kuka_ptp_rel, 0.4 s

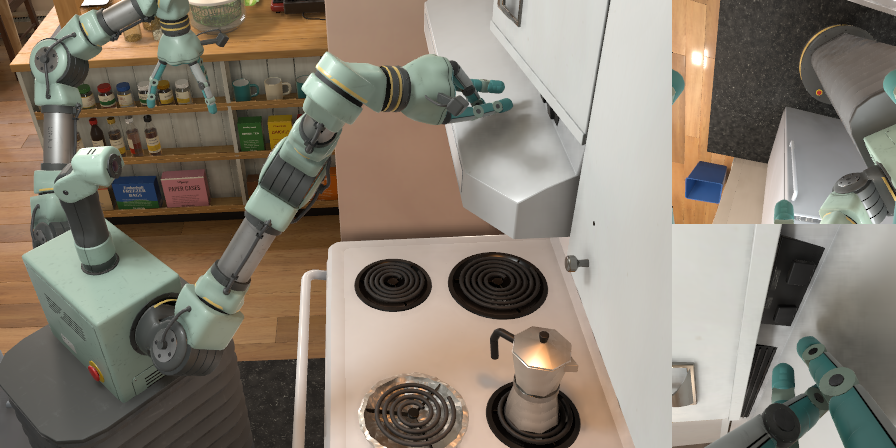R joints 139 9 38 61 86 123 -66, 428 -552 1651, 88 -41 -24, -7 37 -92, 30, tips 0 34 130, 13 13 156, -15 8 155. L joints 154 28 -118 72 -101 149 -110, 407 216 1388, 0 0 -100, 0 -100 0, 142, tips 0 82 147, 71 -41 147, -71 -41 147. Torso joints 378. Camera -371 -1076 2160, 53 58 -62, 71 -71 -6

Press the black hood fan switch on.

R: PTP_REL {A1 8.42, A2 -3.57, A3 3.36, A4 6.02, A5 -16.37, A6 7.51, A7 -14.39}
R: GRIP(30.1)
L: PTP_REL {A1 -0.10, A2 -0.10, A3 -0.05, A4 -0.17, A5 -0.01, A6 -0.01, A7 -0.09}
